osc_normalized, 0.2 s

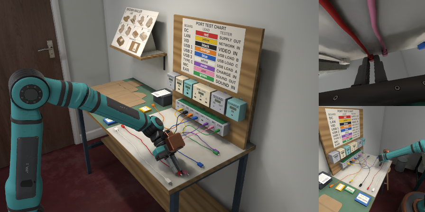R 628 -299 23, -5 -81 -58, 100 -6 0, 11. Base. Camera -30 -951 781, 58 68 -44, 76 -65 -1

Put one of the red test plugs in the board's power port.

[0.056, 0.089, 0.146, 0.001, 0.005, 0.177, 0.99, 0.000, 0.000, 0.000]
